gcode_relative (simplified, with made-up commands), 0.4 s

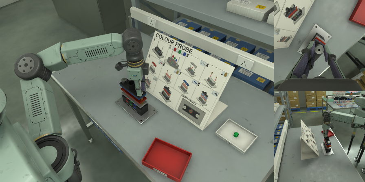R 656 100 163, 0 0 -100, -82 -58 0, 23. Base. Camera 267 -413 820, 41 56 -72, 73 -67 -11

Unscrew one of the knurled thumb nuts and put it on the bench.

G91 G1 X0.3 Y-0.3 Z0.1 A-0.1 B0.0 C0.3 S33.4
